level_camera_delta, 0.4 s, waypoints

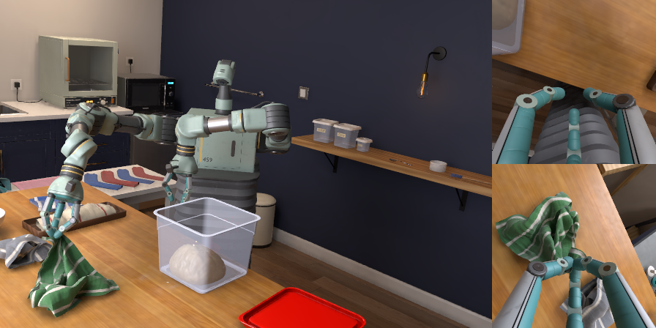R -458 548 1216, -12 85 -52, -99 -4 16, 0, tips 0 -9 146, 4 3 143, -6 5 144. L -173 548 1571, -6 100 -5, -99 -7 -10, 34, tips 0 25 147, 22 -12 147, -22 -13 146. Base. Camera 1579, 2 25 97, 100 -9 0

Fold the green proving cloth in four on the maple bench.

R509473506501501500500t500509496i494496496m510493494 L500500500500499500499t500499500i499500500m501500500 B500500500
